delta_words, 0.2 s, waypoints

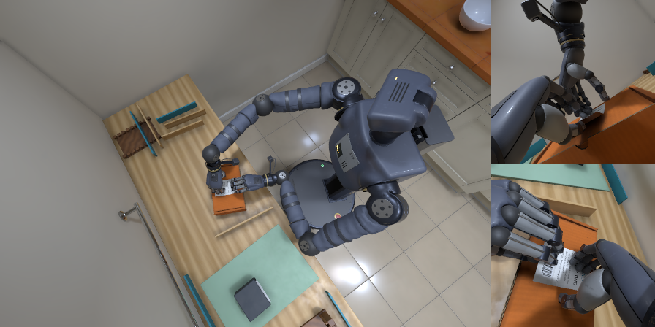R -163 1099 267, 11 98 18, -13 19 -97, 50, tips 15 15 124, 22 82 125, 4 78 125, -12 80 122, -27 82 110. L -103 1088 253, -81 57 -14, 56 82 10, 21, tips 16 -28 125, 21 -63 125, 4 -63 125, -12 -64 122, -28 -66 109. Base. Camera 1995, -5 95 31, 100 5 0

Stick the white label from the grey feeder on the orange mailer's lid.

R down 5 away 3 tipaway 1 open 3t500500500i500501501m499504501r500500500l500500500 L right 18 up 3 away 4 tipaway 0 open 5t500503499i500497500m500496500r500497500l500497500 B500500500
